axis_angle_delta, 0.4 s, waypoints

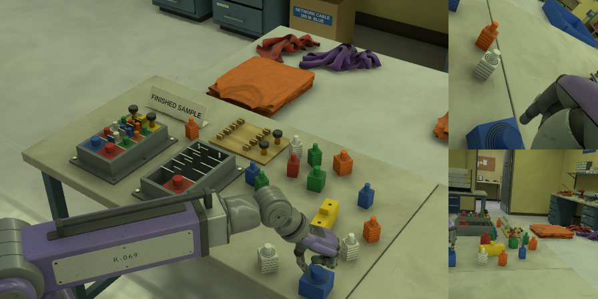R 651 -131 87, 0 0 -100, 94 -33 0, 20, tips 15 20 122, 15 75 123, 6 36 87, -8 32 79, -18 33 70. Base. Camera -2 -914 1115, 39 72 -58, 87 -50 -3

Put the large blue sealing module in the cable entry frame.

position: 0.1 0.2 -1.4; rotation: 0.61 -0.80 0.00 0.5; gripper: 2.0; thumb: 0.0 0.1 0.0; index: 0.0 -0.1 0.0; middle: 0.0 -0.1 0.0; ring: 0.0 0.0 0.0; little: 0.0 0.0 0.1
base: 0.0 0.1 0.0
